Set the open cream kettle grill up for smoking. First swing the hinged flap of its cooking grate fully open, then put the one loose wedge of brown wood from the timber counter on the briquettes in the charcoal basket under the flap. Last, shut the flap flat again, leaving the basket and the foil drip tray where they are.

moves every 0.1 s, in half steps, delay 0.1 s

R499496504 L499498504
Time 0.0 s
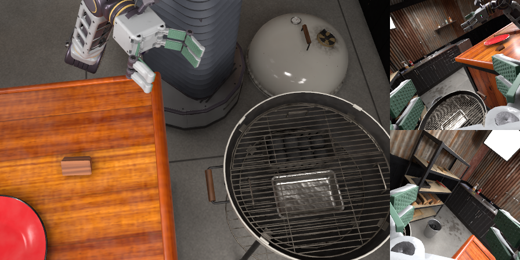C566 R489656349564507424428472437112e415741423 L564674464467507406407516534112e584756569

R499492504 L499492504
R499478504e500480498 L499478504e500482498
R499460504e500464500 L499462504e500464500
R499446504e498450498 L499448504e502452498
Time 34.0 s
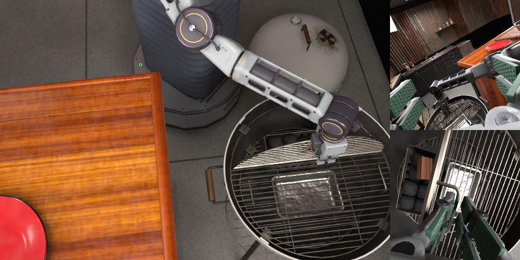C566 R590764346514599494509493401006e500697409 L564656464467507406407516534112e584738569

hold
R498494502498502500500
hold
hold
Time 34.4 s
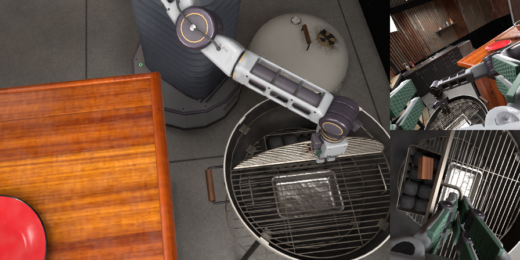C566 R590764345514599494509493401006e500697409 L564656464467507406407516534112e584738569

R497492512
R496490526496502499500
R494488544494502499500
R491490558494502499500
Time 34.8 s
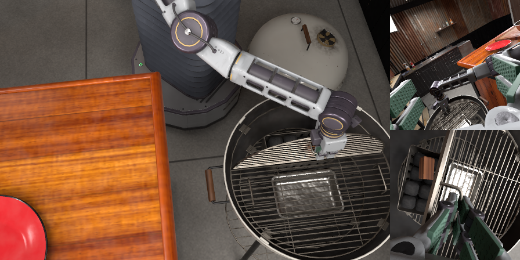C566 R590763350514599491509489401006e494701407 L564656464467507406407516534112e584738569

R491494570494502499500e459538499
R491500580494502499500
R492510584494502499500
R492518584495502497500
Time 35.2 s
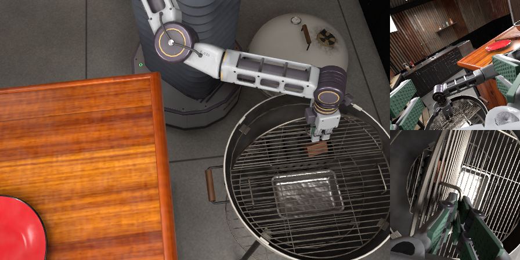C566 R588764366515598484509483402006e483710406 L564656464467507406407516534112e584738569

R493526580493502496500
R491534576492502498500
R492542572492502498500
R493546568492502498500
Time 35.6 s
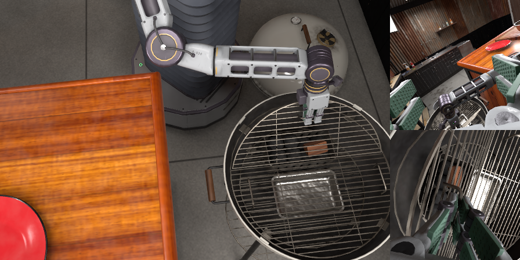C566 R586773382515596478510476403006e477716408 L564656464467507406407516534112e584738569

R493552562492502498500
R494558556492502498500
R494558546493502496500e498532526
R494554536495502497500
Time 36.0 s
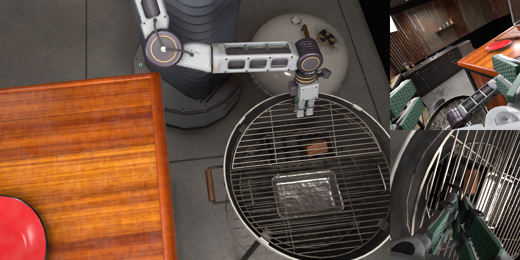C566 R585786393516594471510470405005e475722413 L564656464467507406407516534112e584738569

R496546528495502497500
R498538520
R499526514497502497500
R497518512e507500504
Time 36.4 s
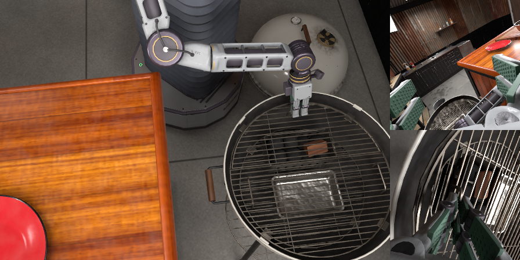C566 R585796397516593468509466406005e476726416 L564656464467507406407516534112e584738569

R498508508e506496499
hold
hold
hold
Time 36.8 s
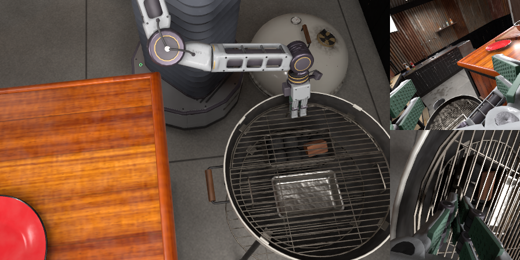C566 R585798397516593467509466407005e476725415 L564656464467507406407516534112e584738569

R500496502500500498518
hold
hold
R498496500
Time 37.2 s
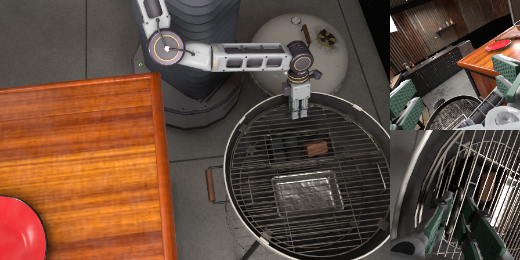C566 R585797398517593467509466407024e476725415 L564656464467507406407516534112e584738569

R497488503
R494470509
R490446516500500500524
R486424526
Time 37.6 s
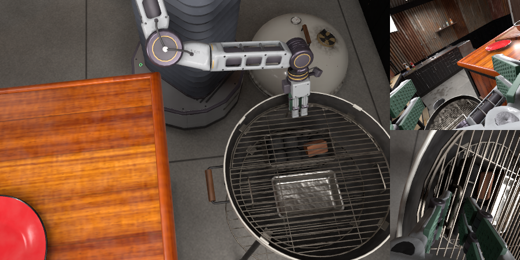C566 R584792399517593467509466407024e474724414 L564656464467507406407516534112e584738569

R483410531500500500540
R482406533500502502540
R483412531500502502540
R486424528500500502540
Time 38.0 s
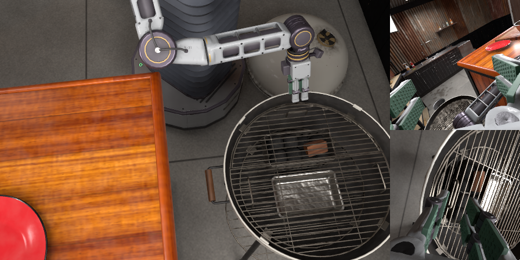C566 R580772406517593467508465407048e471720410 L564656464467507406407516534112e584738569

R489440520502500502540
R493454515502500500535
R494470511
hold
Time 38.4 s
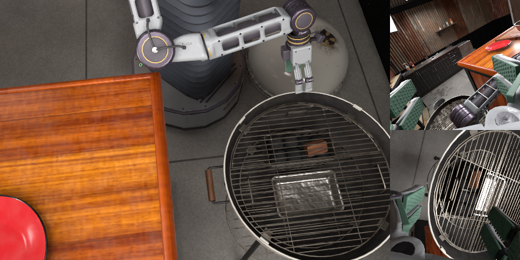C566 R578763409517593468509466406100e470718408 L564656464467507406407516534112e584738569

hold
R500498502
hold
hold
